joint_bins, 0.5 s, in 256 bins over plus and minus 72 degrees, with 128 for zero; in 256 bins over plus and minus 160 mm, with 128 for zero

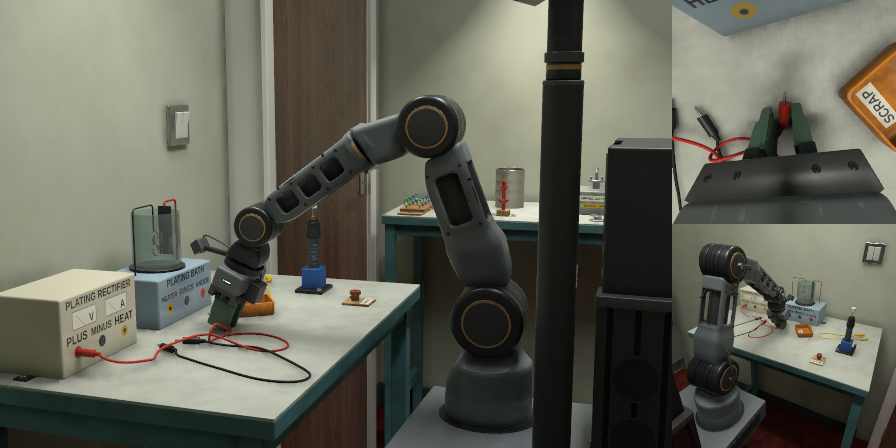R joints -4 11 114 -2 31 5, 524 31 19, 39 1 -92, 1 -100 -1, 21. Torso joints 345. Base. Camera -190 1320 416, 36 -92 -16, -93 -36 -1

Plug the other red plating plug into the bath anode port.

122 123 118 108 148 175 72 128 128 128 128
